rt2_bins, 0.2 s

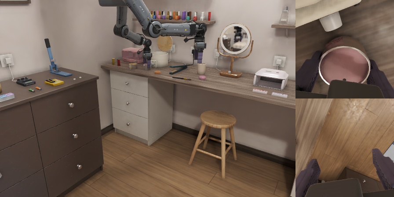R 534 16 209, 0 0 -100, 0 -100 0, 94. L 200 559 34, 0 0 -100, 37 -93 0, 78. Base. Camera 145 -1602 578, 3 93 -37, 100 -3 0

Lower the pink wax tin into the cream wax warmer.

0 128 128 128 128 128 128 0 128 128 143 128 128 127 56 128 128 128
